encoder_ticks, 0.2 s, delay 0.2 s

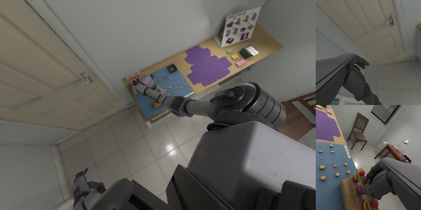R joints 19 7 55 -1 -110 168, 361 -379 983, 0 0 -100, -99 -14 0, 11, tips 17 34 124, 21 59 125, 5 61 125, -12 43 57, -28 40 52. L joints -14 6 128 4 -77 4, 390 290 1165, 0 0 -100, -100 0 0, 96, tips 15 12 123, 26 -105 124, 5 -106 125, -16 -106 122, -40 -102 103. Torso joints 776. Base. Camera 187 -45 1861, 16 -27 -95, -86 -51 0
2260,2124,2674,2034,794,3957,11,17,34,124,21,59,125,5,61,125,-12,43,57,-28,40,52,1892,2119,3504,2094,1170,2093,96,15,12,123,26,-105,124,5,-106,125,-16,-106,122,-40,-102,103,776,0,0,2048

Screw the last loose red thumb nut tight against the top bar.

2260,2124,2671,2034,796,3956,15,16,31,124,21,61,125,5,63,125,-12,42,58,-28,40,52,1892,2120,3504,2095,1170,2093,96,15,12,123,26,-105,124,5,-106,125,-16,-106,122,-40,-102,103,776,0,0,2048
